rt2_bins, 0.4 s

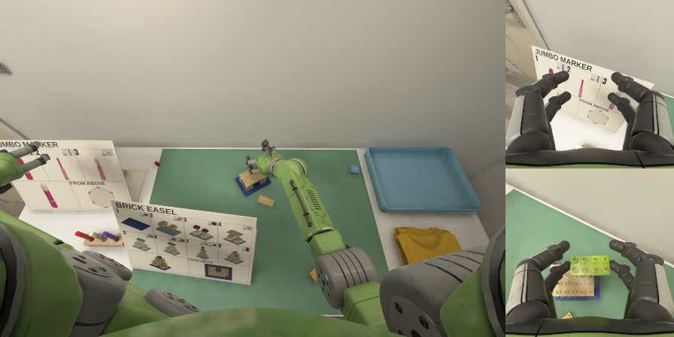R 583 -19 113, 63 38 -67, 52 -85 1, 57, tips 19 -37 147, 18 37 146, -18 38 147, -18 -38 147. L 436 621 356, 77 28 -57, 34 -94 0, 62, tips 18 39 147, 18 -39 147, -18 -39 147, -18 39 147. Base. Head 0 60. Camera 98 2 872, 50 0 -87, 0 -100 0

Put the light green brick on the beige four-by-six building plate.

0 111 150 121 128 128 126 138 128 128 128 128 128 128 128 127 128 128 129 128 128 128 128 128 128 128 130 128 128 128 128 128 128 128 128 128 128 128 128 128 128 128 128 128
